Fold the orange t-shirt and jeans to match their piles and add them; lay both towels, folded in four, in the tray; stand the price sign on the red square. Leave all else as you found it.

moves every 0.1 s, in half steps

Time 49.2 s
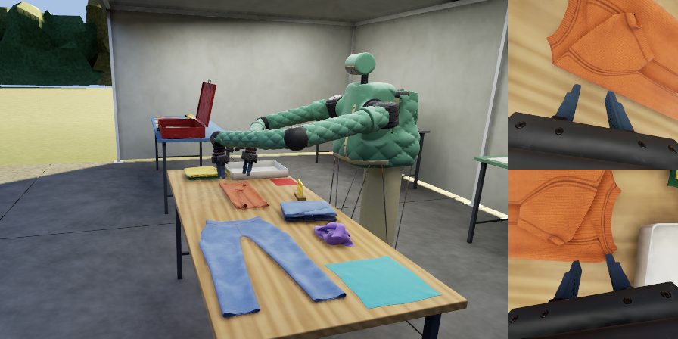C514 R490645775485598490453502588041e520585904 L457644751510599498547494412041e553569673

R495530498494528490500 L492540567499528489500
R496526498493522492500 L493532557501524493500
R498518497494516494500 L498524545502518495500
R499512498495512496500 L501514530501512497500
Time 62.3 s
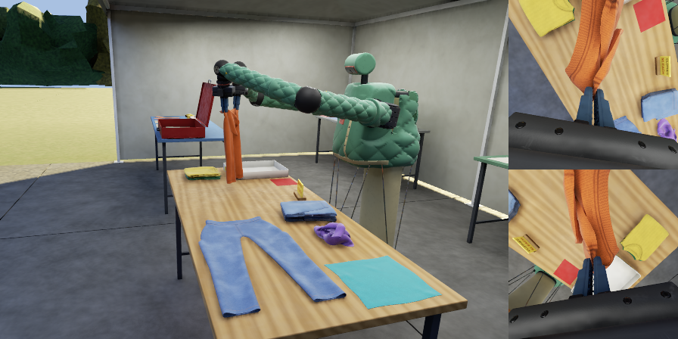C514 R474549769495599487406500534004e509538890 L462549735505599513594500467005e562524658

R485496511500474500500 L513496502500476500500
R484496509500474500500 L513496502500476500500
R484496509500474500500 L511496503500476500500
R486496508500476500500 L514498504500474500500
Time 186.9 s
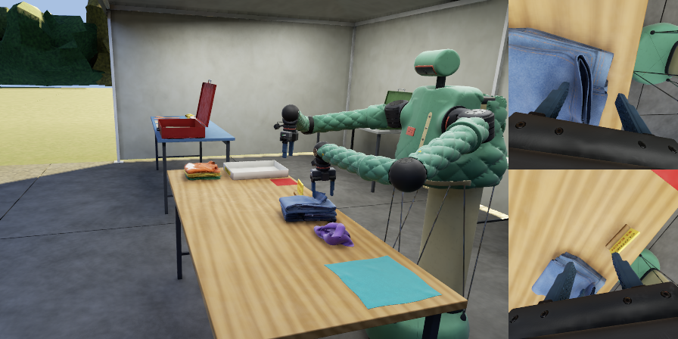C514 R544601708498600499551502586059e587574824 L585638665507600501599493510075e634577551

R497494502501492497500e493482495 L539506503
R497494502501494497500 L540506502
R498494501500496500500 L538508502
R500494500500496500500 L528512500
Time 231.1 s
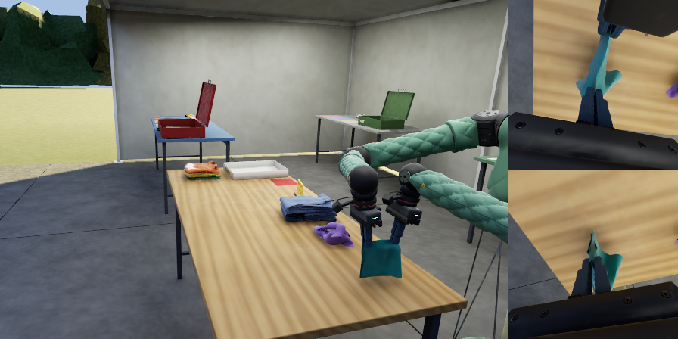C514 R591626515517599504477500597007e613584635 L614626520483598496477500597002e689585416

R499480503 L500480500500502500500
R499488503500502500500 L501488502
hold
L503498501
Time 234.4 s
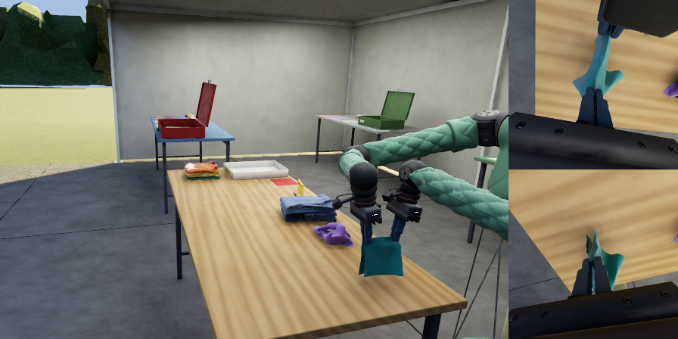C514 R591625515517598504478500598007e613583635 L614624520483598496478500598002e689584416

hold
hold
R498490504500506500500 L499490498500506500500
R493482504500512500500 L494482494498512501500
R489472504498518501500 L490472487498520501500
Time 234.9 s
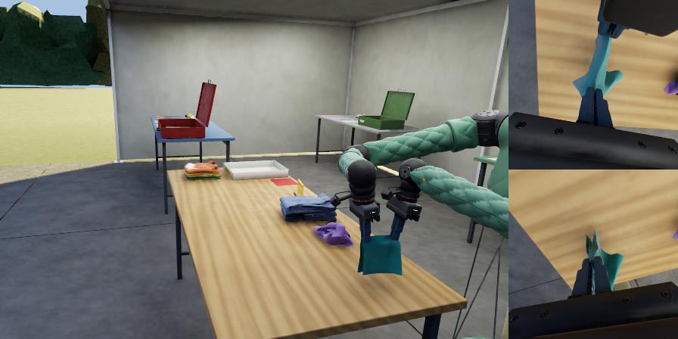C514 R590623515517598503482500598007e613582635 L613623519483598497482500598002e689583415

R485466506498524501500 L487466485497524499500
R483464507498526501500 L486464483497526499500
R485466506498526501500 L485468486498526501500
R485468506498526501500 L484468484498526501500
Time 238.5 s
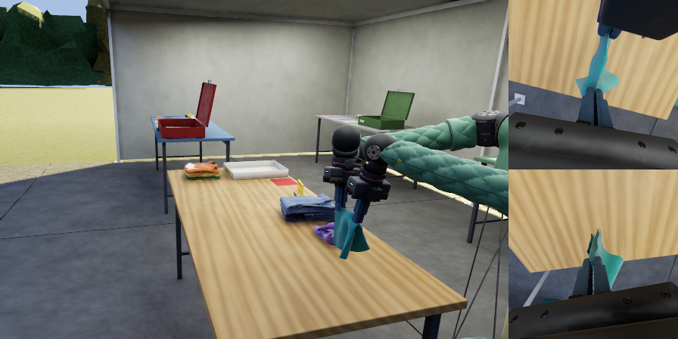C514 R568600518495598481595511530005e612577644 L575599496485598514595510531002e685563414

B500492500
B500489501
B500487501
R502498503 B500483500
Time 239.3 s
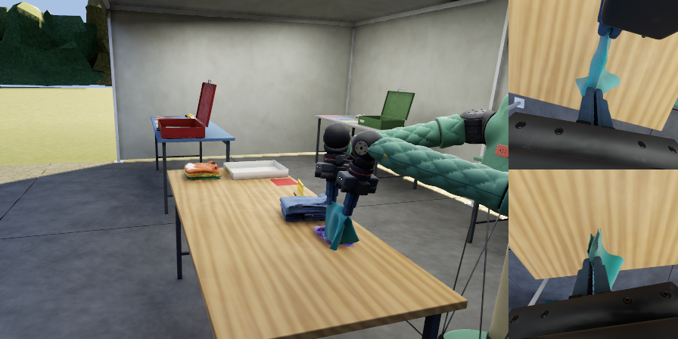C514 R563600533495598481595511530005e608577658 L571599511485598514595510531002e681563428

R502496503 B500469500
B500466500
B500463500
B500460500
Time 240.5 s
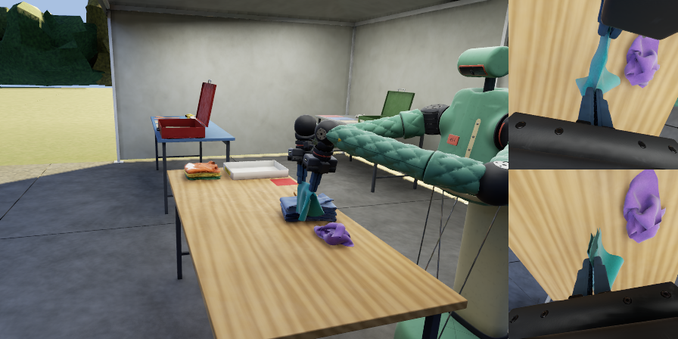C514 R546600590495598481595511531005e590577713 L553599567485598514595510531002e664563483

B500441500
B500440500
B500437500
B500438500
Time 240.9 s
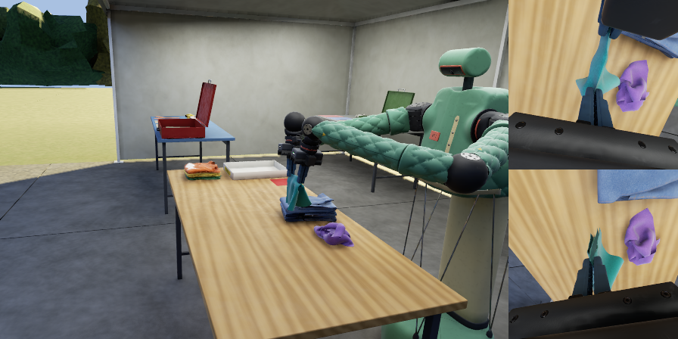C514 R538600615495598481595511531005e582577738 L545599593485598514595510531002e656563508

B500434500
B500434501
B500433501
B500434500
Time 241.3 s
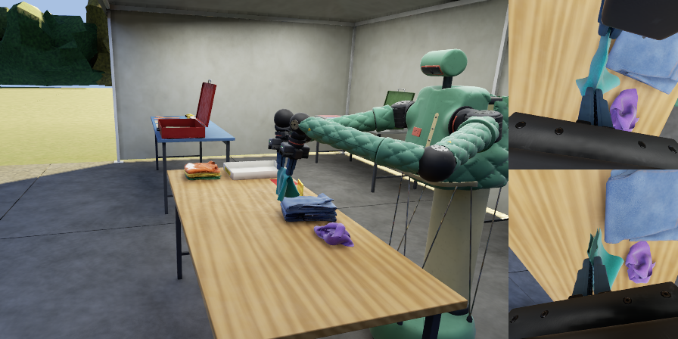C514 R529600643495598481595511531005e573577765 L536599621485598514594510531002e648563536

B500431500
B500432500
B500433500
B500433500
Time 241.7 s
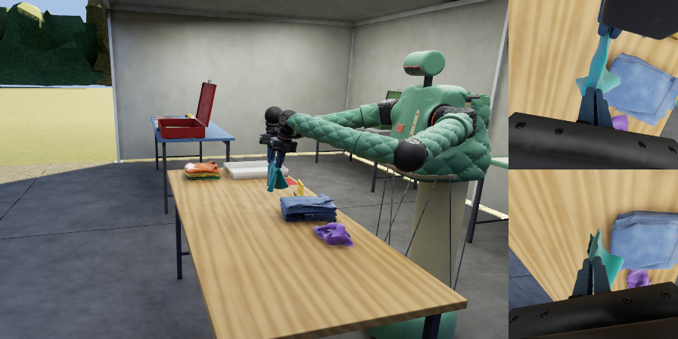C514 R520600672495598480595511531005e564577794 L527599649485598513594510531002e638563565

B500431500
B500431501
B500432501
B500433500
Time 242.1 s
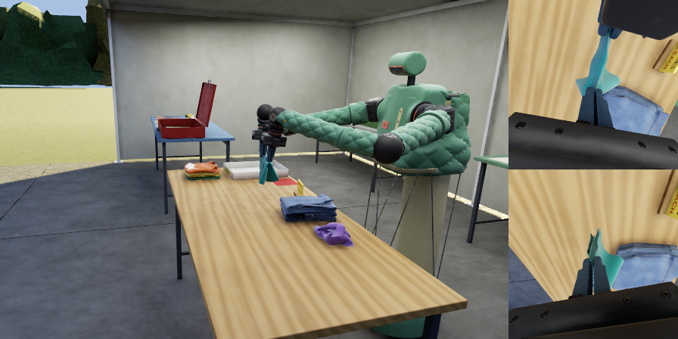C514 R511600700495598481594511531005e555577823 L518599678485598514594510531002e630563593

B500432500
B500434501
B500435500
B500435500
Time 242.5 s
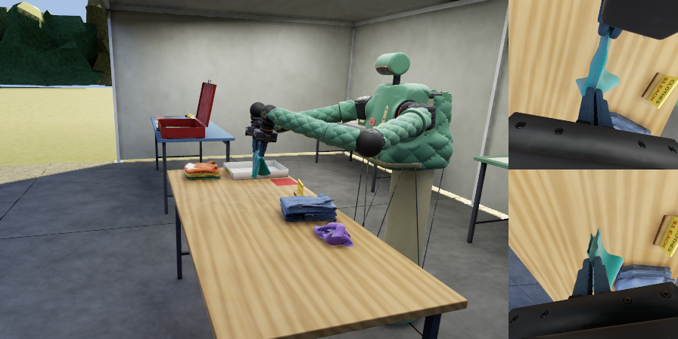C514 R503600724495598480594511531005e546577851 L510599702485598514594510532002e621563621

B500436501
B500439500
B500440500
B500440500
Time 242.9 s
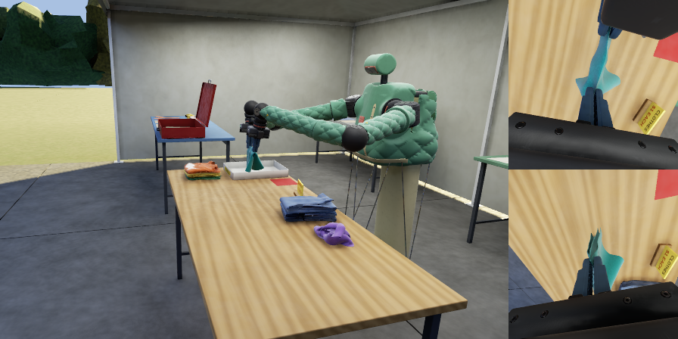C514 R494600753496598480594511531005e537577877 L501599731485598513594510532002e612563647

B500442501
B500443501
B500445500
B499448500
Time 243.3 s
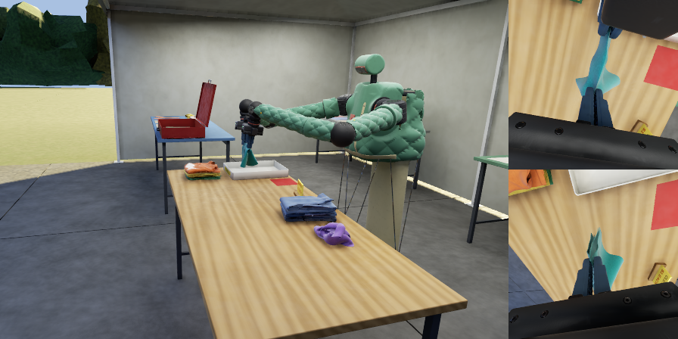C514 R486600777496598480594511531005e530577901 L494599755485598513594510532002e605563671

B499452500
B500451500
B500454501
B500457501
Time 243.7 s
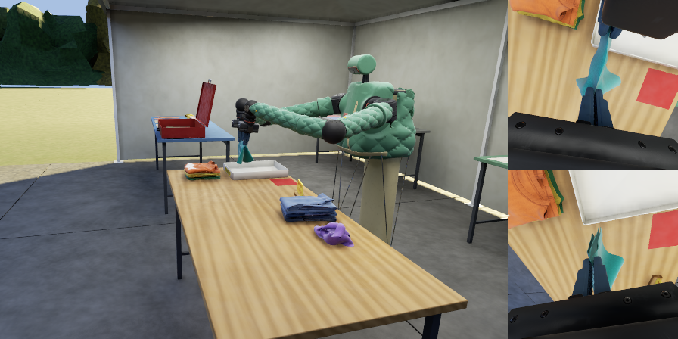C514 R480600796496598480594511532005e523577921 L488599774485598513594510532002e599563691

B500461500
B500463500
B500465500
B500467500
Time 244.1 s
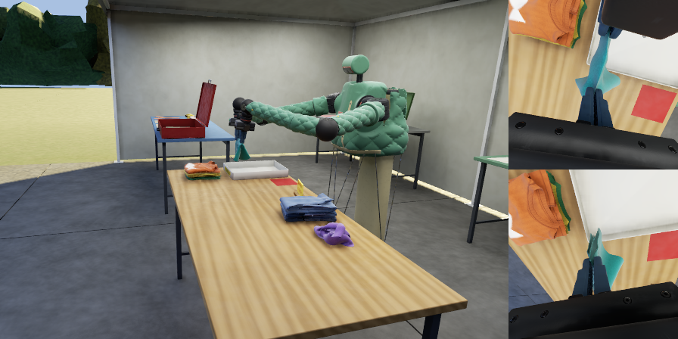C514 R476600810496598480594511531005e518577936 L483599787485598513594510532002e594563707

B500471500
B500474500
B500476500
B500480501
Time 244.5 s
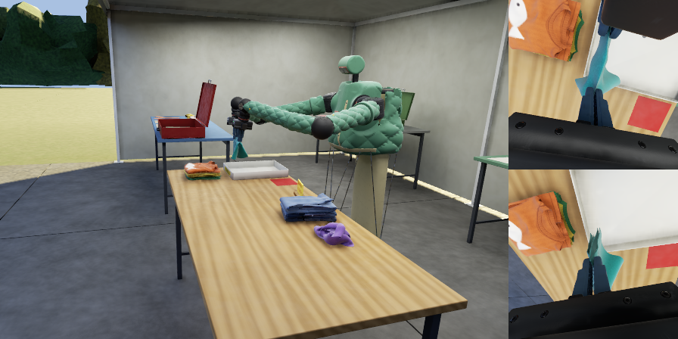C514 R472600822496598480594511532005e514577948 L479599800485598513594510532002e590563718

B500483500
B500485500
B500489500
B500493500
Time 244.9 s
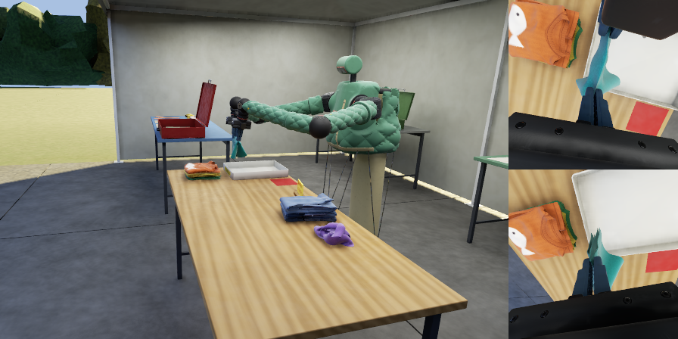C514 R470600828496598480594511531005e512577954 L477599806485598513594510532002e588563724

B500495500
hold
hold
hold
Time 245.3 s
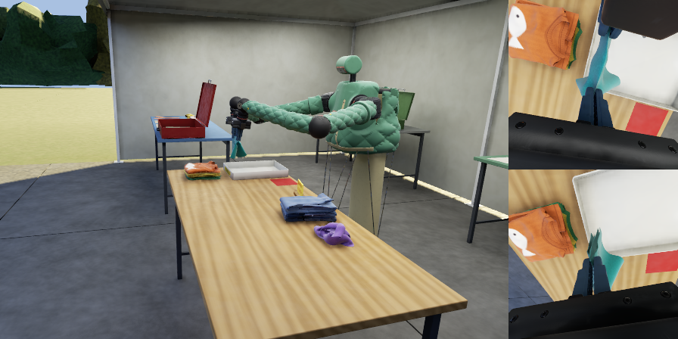C514 R470600828496598480594511532005e512577955 L477599806485598513594510532002e588563726

hold
hold
hold
R515498510 L515498510
R528498521501500497500 L527498519501500497500
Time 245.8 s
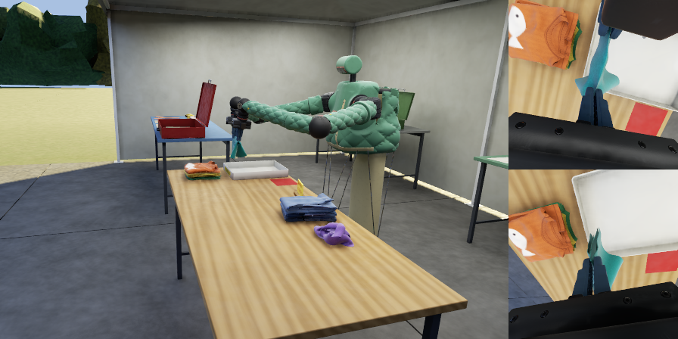C514 R471600829496598481594511531005e512577956 L478600807485598513594510532002e588563725

R542498529502500495500 L542498529502500495500
R552500535502502495500 L551500538502502495500
R554504538502502495500 L554504538502502495500
R554508538502500492500 L554508538503500494500
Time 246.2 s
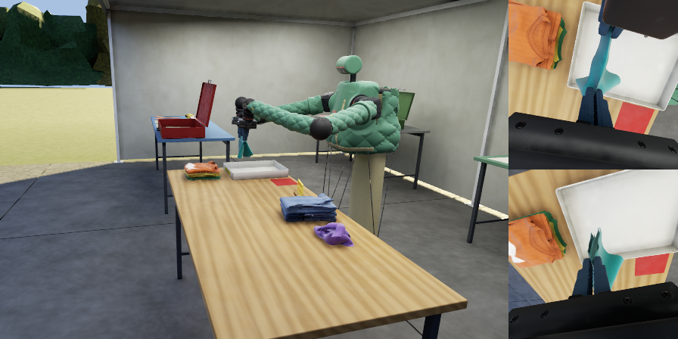C514 R481600836499598481595507531005e514579964 L488600814488598514595507532002e590565724

R552510535502500492500 L552510535503500494500e499512503
R553512532502502495500 L551512533501502493500
R553512532502502495500 L553514532501502493500
R551514529503500494500 L552514531503500494500
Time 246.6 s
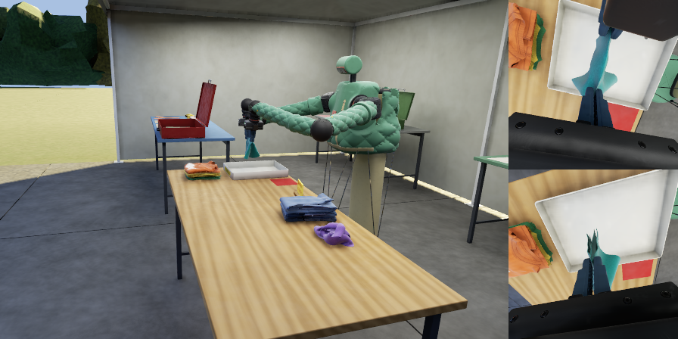C514 R492604843503598483595502531005e517583972 L499604821493599516595502531002e591567724

R551516529503500494500 L551516526503500494500
R551516526501502493500 L550516524502502495500
R552518523501502493500 L550518524502502495500
R551520522503500494500 L550518523503502494500
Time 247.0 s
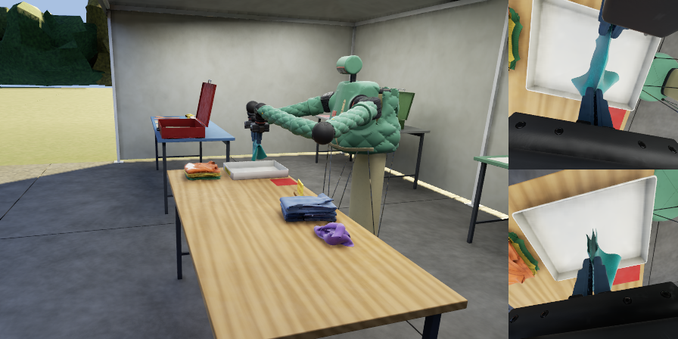C514 R503608849508598484595497530005e520586978 L510608827497598517595497531002e593571723

R550520520503500494500 L550520520503500494500
R551520517503500494500 L551520517502500495500e508516498
R550522515502500495500 L550524515502500495500e508516498
R549528514502500495500 L550528515502502492500e507522501
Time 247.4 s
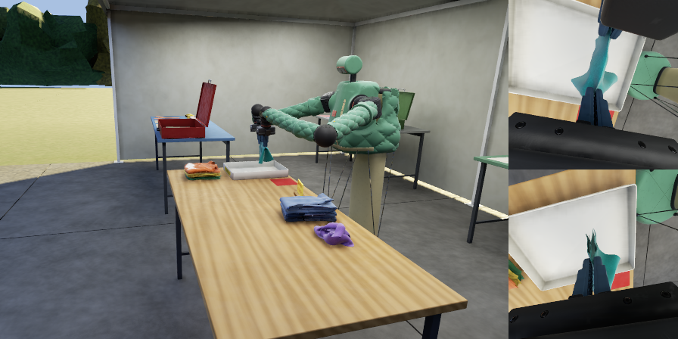C514 R514613853512598486595493530005e522589982 L521613831501598519595493531002e596574721

R549534514503500494500 L549534514
R545534514503502494500 L544536512502500495500
R541536511502500495500 L541536511502500495500
R534532511500500496500 L534530511502500495500
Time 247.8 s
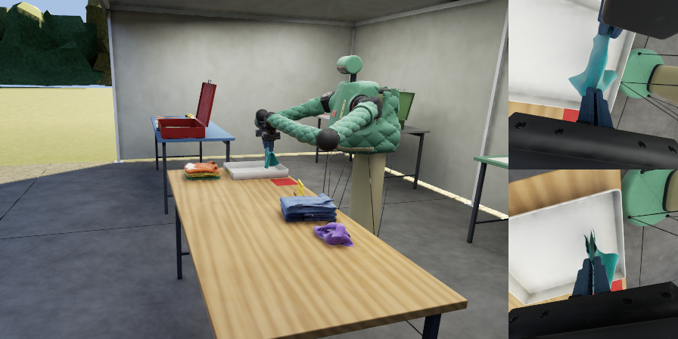C514 R523621856516598487595488530005e525594986 L530621834506598520595488530002e599579720

R526524509500500496500 L527524508
R518516504501500497500 L519516505
R510506501 L511506503502500499500
hold
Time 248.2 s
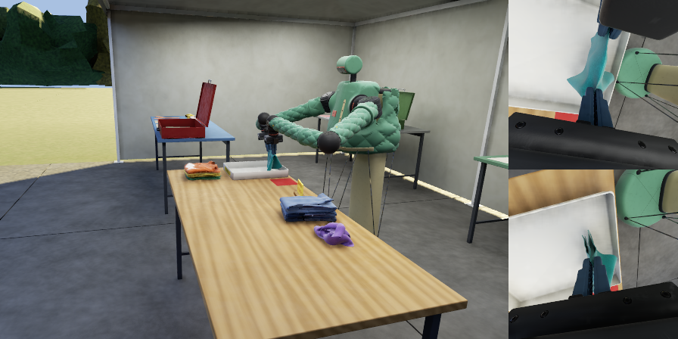C514 R527626858518598487594487530005e527597987 L534626836507598521594486530002e600582720

hold
hold
R502504499502500499500 L502506499
R502514499501500497500 L502514499499500498500
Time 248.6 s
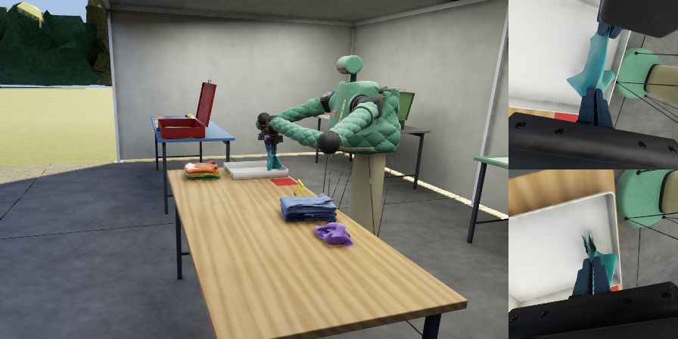C514 R527626858518598488594486530005e527597987 L534626835508597521594486530002e600582720

R500524500501500497500 L499522498500500496500
R497528499502502496500 L497526499502500496500
R496526498502502495500 L495528498502500496500
R494522497502500495500 L492522498502500495500
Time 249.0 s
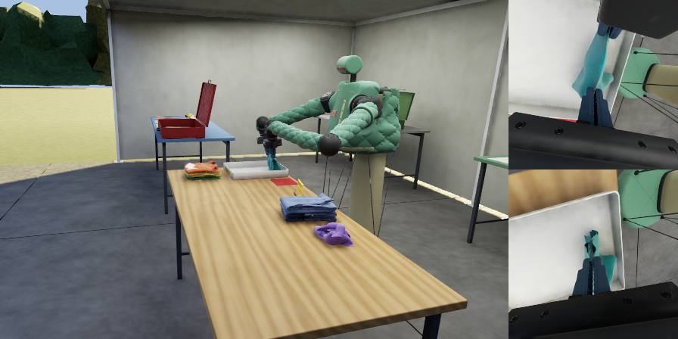C514 R526632857521597489594483530005e528600987 L534632835510597522594483530002e601585721

R485518497502500492500 L486516496502500492500
R478516494503500489500 L480516493503500489500
R474512491505500488500 L474514490505500488500
R474512490505500488500 L472514491503500489500e482506517
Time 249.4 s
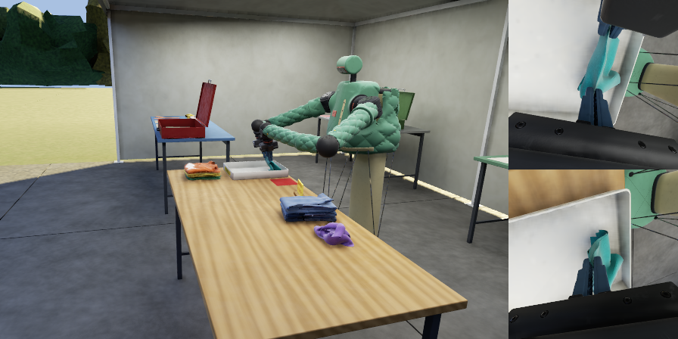C514 R521637856529595491592475529005e528601984 L528637834518595524592475529002e599588723

R475514489503500489500 L474514491503500489500e480504518
R477516492503500489500 L477514492503500489500
R478516494503500489500 L480516493503500489500
R480516493505500488500 L480518493505500488500
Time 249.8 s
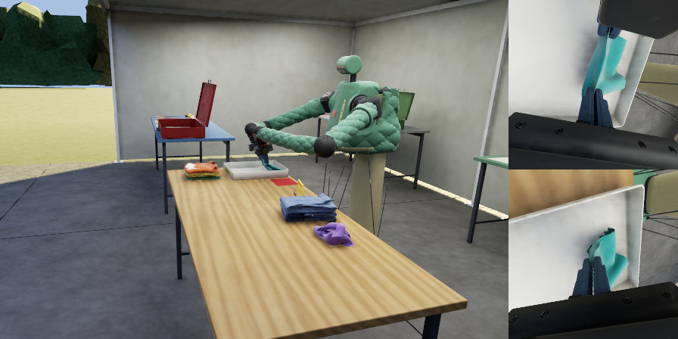C514 R516641854537593493589466529005e527603979 L523640832526593527590466529002e596589726

R480518493505500488500 L477518492505500488500
R480518493503500489500 L478518494503500489500
R480518493503500489500 L480518493502500487500
R478518494505500488500 L480520493504500486500
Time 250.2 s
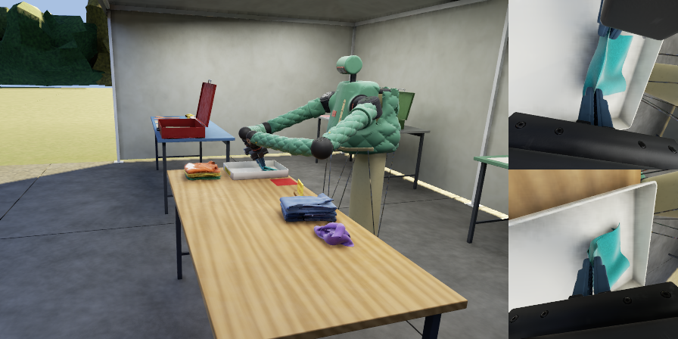C514 R511645852546589496586457528005e526604974 L518645830535589529586457528002e593591730

R478520494505502488500 L480518493505500488500
R479520491503500489500e491502464 L480518493503500489500
R482518492503500489500e485488465 L480518493503500489500
R480518493505500488500e482478464 L481520495503500489500
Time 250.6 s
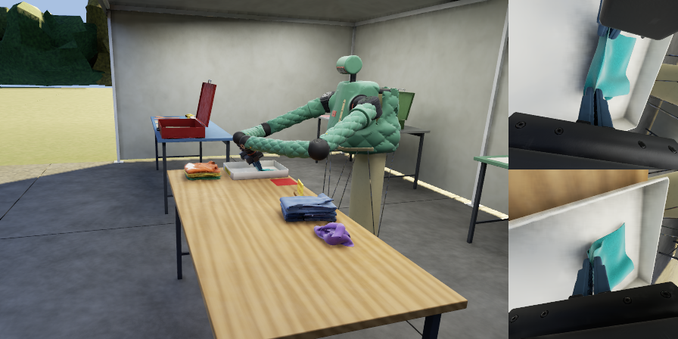C514 R506650851554584499582448526005e524604969 L512650829543584532581448526002e590594735

R481516495504500491500e487488464 L483518494503500489500
R485512494502500492500e492500465 L485514494502500492500
R491510496503500494500e492500470 L489510497502500495500
R495506498502500496500e491492475 L494504497500500496500
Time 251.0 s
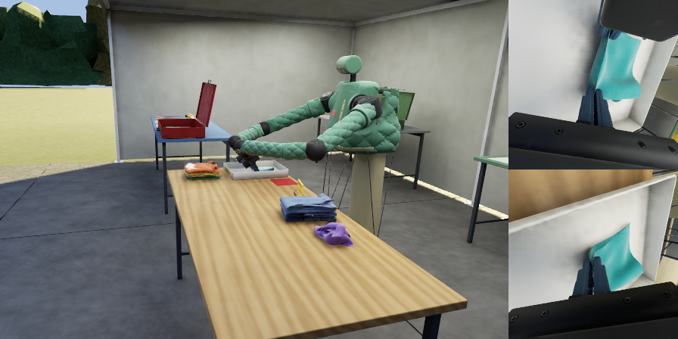C514 R502654849560580501578442525005e522602964 L509654828549580534578442525002e587596739

R497502499e494494481 L498500497501500497500
hold
hold
hold
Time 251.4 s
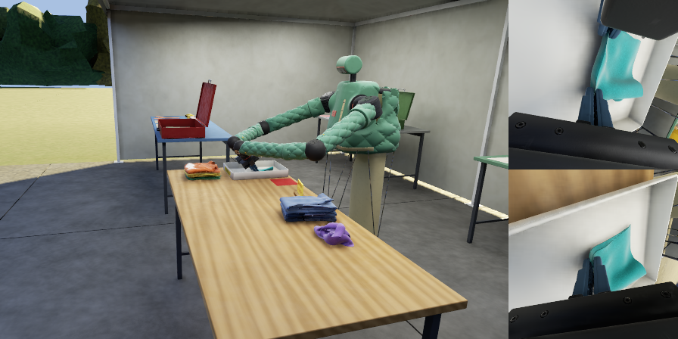C514 R501655849560580501577442525005e521600964 L508654827550580534577441525002e586596739

R502496499499500498514 L503498501500500500515
R502496499499500498504 L503498501500500500506
L502498499
hold
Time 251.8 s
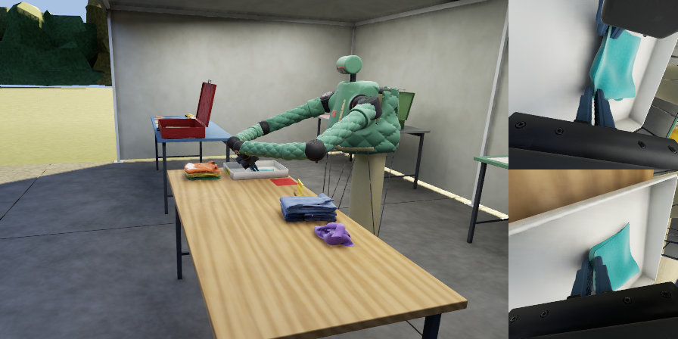C514 R501655849561580501577441525008e521600964 L508654827550579534577441525006e586596739

R502496499501500502497
hold
R503496501500500500508 L501496502500500500507
R501496502 L500496500
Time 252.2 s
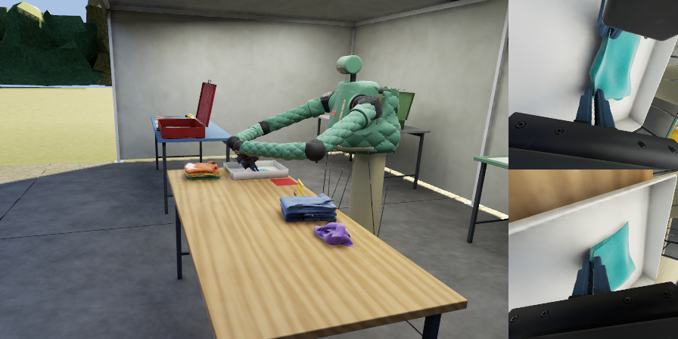C514 R501654849560580501577441525013e521600964 L508654827550579534577441525007e586596739

R500496500
hold
R502496499500500500507 L503496501501500502507
hold
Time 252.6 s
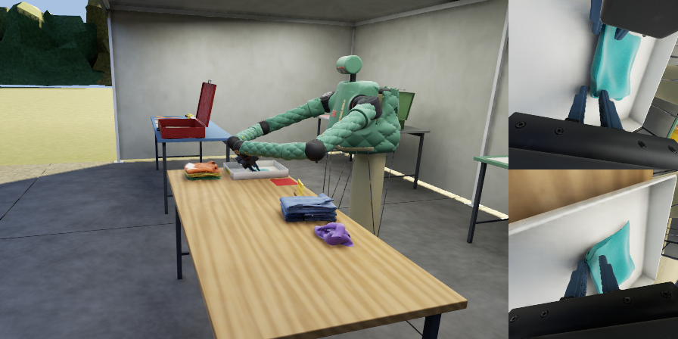C514 R501654849560580501577441525020e521600964 L508654827550580535577441524020e586596739

L502496499
hold
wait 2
R491490496 L489492497498500501500
R477484492499500503500 L477484492
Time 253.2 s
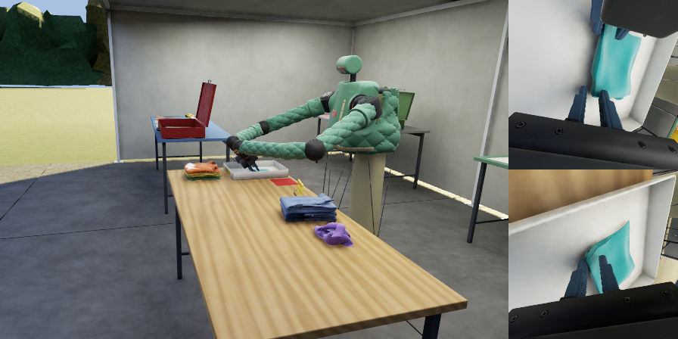C514 R499653849560580501577441525020e521600963 L506653827549580534577442525020e586596740

R472474491498500505500 L472474491498500504500
R474466491498500508500 L474464491498500508500
R485454494495500516500 L485454494495500516500
R495444498493500525500 L496446498493500525500e499466482
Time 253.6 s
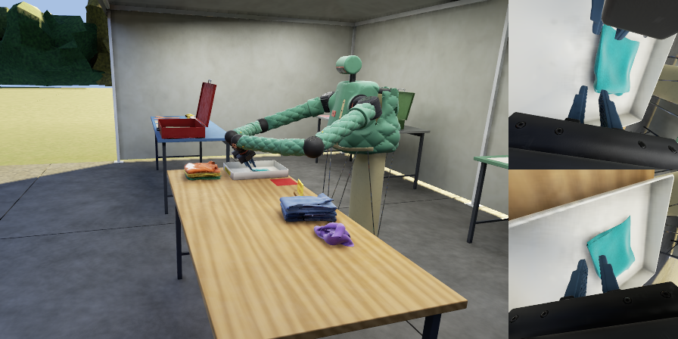C514 R494645847552585499582450526020e519595962 L501645825542585532582449526020e584591739

R500440500492500527500 L500440500492500527500
R502442499492500527508 L502442499491500526508
R504446502496500525500 L506446499488500523500
R508450507499500523515 L511450499487502521515
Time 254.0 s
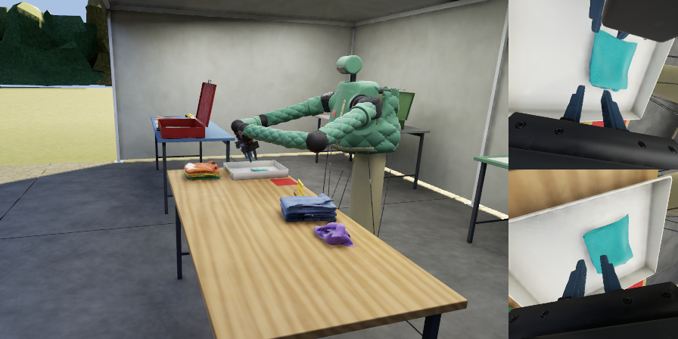C514 R494635847536593495590466528024e518588969 L501635825527593525589466529028e586583733

R515450510500498525500 L517450497487502521500
R522452515500498525507 L527452499486502520507
R526454522499498523500 L536454495486502520500
R531454526499498523505 L542454497487502521505e516468475
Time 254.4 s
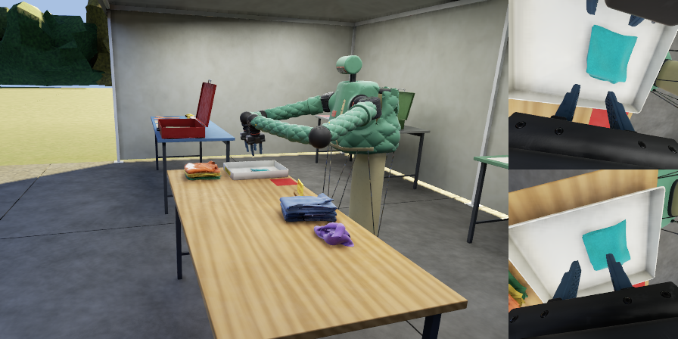C514 R499623852516599495594486530047e518582976 L508624824510599513594486530047e590576727

R533462525501500522500 L541462495489500518500
R531468522500500521503 L537466497490500515503
R523478517501498513500 L530478497492502509500
R517484513500498509500 L521484497495502507500
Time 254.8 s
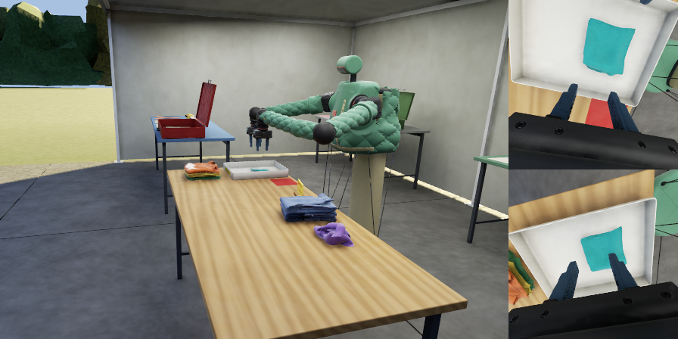C514 R505618856502600495595499530050e519578983 L515617823499600506595499530050e593570722

R508490507 L512492500498500504500
hold
hold
L503496498
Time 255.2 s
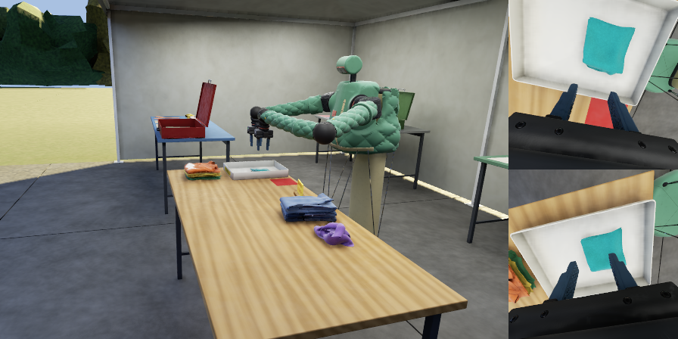C514 R505617857501600495595500530050e519577984 L516617824498600505595500531050e594570721

hold
hold
R502496503500496500500 L505508504
R499494507501492502500 L505520509498500501503
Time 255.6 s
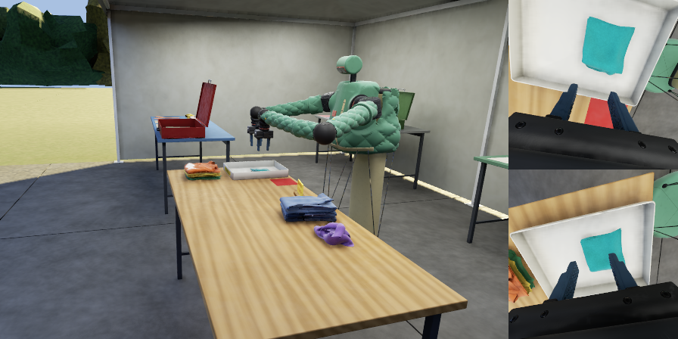C514 R505617857501600495595500532050e519577984 L516619824498600505595500531050e594570721

R499492510503486501500 L507532512497500499500
R498490513503482501500 L508538514497500499504
R499488514503482501500 L508542514497500499500
R499488514503482501500 L507544512497500499500
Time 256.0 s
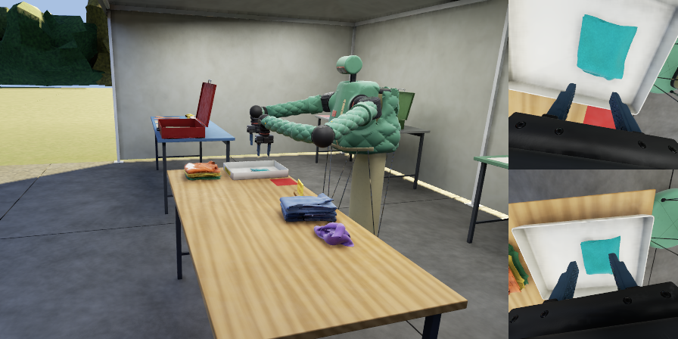C514 R504615860501600497589500545050e519575986 L517628827499600503595500531055e593574724

R496486514504482502500 L507546512497500499500
R496486514502482503500 L506542510497500499504
R499486514501480502500 L507544508e493520513
R499486514503480501500 L507546508498500501500
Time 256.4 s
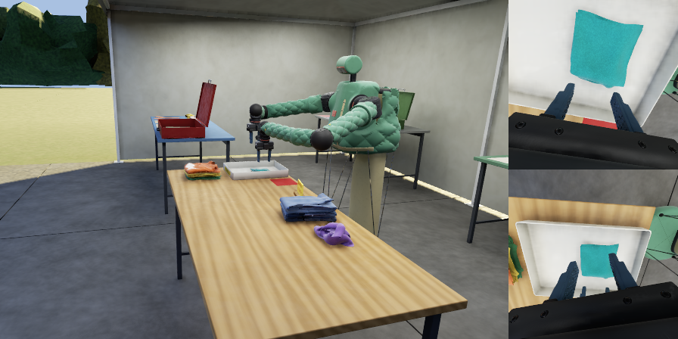C514 R503613864500600499582501557050e520573988 L518638829500600501595500531059e592579726

R498484513503478501500 L505546509498500501500
R500484512501476502500 L504546507
R500484512500474500500 L504544502
R499484510500474500500 L503544501
